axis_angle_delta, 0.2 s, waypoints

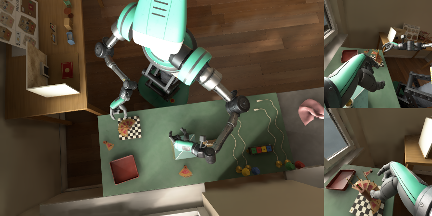R 497 10 909, 50 54 -68, 74 -67 1, 35, tips 15 12 124, 15 81 126, 6 43 74, -10 40 66, -22 40 58. L 359 333 1037, -43 -61 -67, -82 58 0, 28, tips 15 -17 124, 15 -77 125, 6 -44 74, -10 -40 66, -21 -39 59. Base. Camera 447 308 2022, -14 -12 -98, -62 78 0

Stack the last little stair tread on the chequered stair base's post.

right position: 4.7 -3.2 0.0; rotation: 0.10 -0.05 0.99 10.1; gripper: 3.5; thumb: 0.0 0.0 0.0; index: 0.0 0.0 0.0; middle: 0.0 0.0 0.0; ring: 0.0 0.0 0.0; little: 0.0 0.0 0.1
left position: 0.1 0.0 0.0; rotation: 0.72 0.64 -0.26 0.1; gripper: 2.8; thumb: 0.0 -0.1 0.0; index: 0.0 -0.1 0.0; middle: 0.0 0.0 -0.1; ring: 0.0 0.0 0.0; little: 0.0 0.0 0.0
base: 0.0 0.0 0.0
